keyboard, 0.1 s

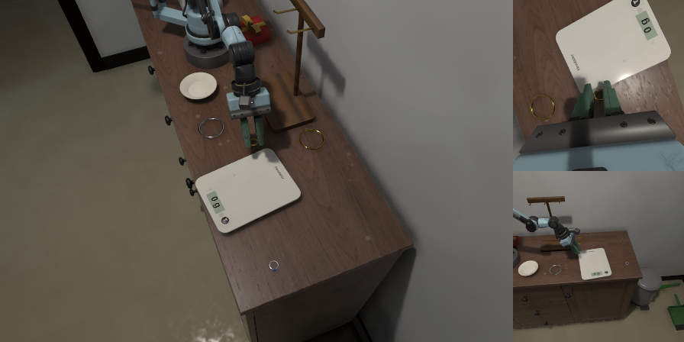R -30 780 600, 10 89 -44, -98 0 -20, 21. Camera 853, -3 84 55, 100 3 0

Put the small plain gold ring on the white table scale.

> a1 f4 s18 e1 x5
